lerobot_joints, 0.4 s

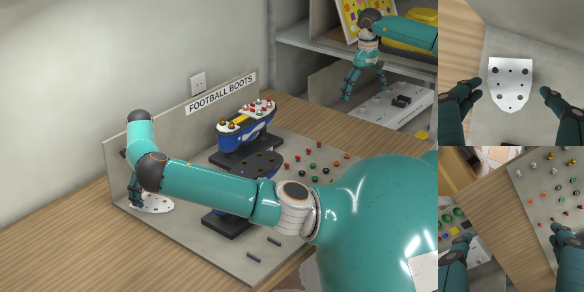R joints 154 76 -103 83 -62 100 127, 542 -275 217, 0 0 -100, 0 100 0, 126, tips 0 -75 146, 12 74 147, -12 74 147. L joints 131 92 -103 82 -72 85 -39, 548 456 55, 1 0 -100, 60 -80 1, 97, tips 0 58 146, 12 -56 147, -12 -56 147. Torso joints 332. Base. Camera -942 798 1076, 81 -31 -50, -38 -92 -5
{"right_j1.pos": 154.3, "right_j2.pos": 75.7, "right_j3.pos": -102.9, "right_j4.pos": 83.0, "right_j5.pos": -61.6, "right_j6.pos": 100.1, "right_j7.pos": 126.9, "right_grip.pos": 100, "right_thumb_x.pos": 0.0, "right_thumb_y.pos": -74.9, "right_thumb_z.pos": 145.6, "right_index_x.pos": 11.5, "right_index_y.pos": 73.6, "right_index_z.pos": 146.7, "right_middle_x.pos": -11.5, "right_middle_y.pos": 73.6, "right_middle_z.pos": 146.7, "left_j1.pos": 131.3, "left_j2.pos": 92.3, "left_j3.pos": -102.8, "left_j4.pos": 81.8, "left_j5.pos": -72.2, "left_j6.pos": 84.8, "left_j7.pos": -39.0, "left_grip.pos": 77, "left_thumb_x.pos": 0.0, "left_thumb_y.pos": 57.6, "left_thumb_z.pos": 145.8, "left_index_x.pos": 11.5, "left_index_y.pos": -56.3, "left_index_z.pos": 146.6, "left_middle_x.pos": -11.5, "left_middle_y.pos": -56.3, "left_middle_z.pos": 146.6, "t1.pos": 332.5, "forward.pos": 0.0, "left.pos": 0.0, "turn_left.pos": 0.0}

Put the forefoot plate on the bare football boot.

{"right_j1.pos": 154.3, "right_j2.pos": 75.7, "right_j3.pos": -102.9, "right_j4.pos": 83.0, "right_j5.pos": -61.6, "right_j6.pos": 100.1, "right_j7.pos": 127.0, "right_grip.pos": 100, "right_thumb_x.pos": 0.0, "right_thumb_y.pos": -74.9, "right_thumb_z.pos": 145.6, "right_index_x.pos": 11.5, "right_index_y.pos": 73.6, "right_index_z.pos": 146.8, "right_middle_x.pos": -11.5, "right_middle_y.pos": 73.6, "right_middle_z.pos": 146.8, "left_j1.pos": 131.0, "left_j2.pos": 92.2, "left_j3.pos": -102.8, "left_j4.pos": 81.8, "left_j5.pos": -72.2, "left_j6.pos": 84.5, "left_j7.pos": -38.6, "left_grip.pos": 77, "left_thumb_x.pos": 0.0, "left_thumb_y.pos": 57.9, "left_thumb_z.pos": 145.8, "left_index_x.pos": 11.5, "left_index_y.pos": -56.7, "left_index_z.pos": 146.5, "left_middle_x.pos": -11.5, "left_middle_y.pos": -56.7, "left_middle_z.pos": 146.5, "t1.pos": 332.5, "forward.pos": -0.1, "left.pos": 0.0, "turn_left.pos": 0.0}
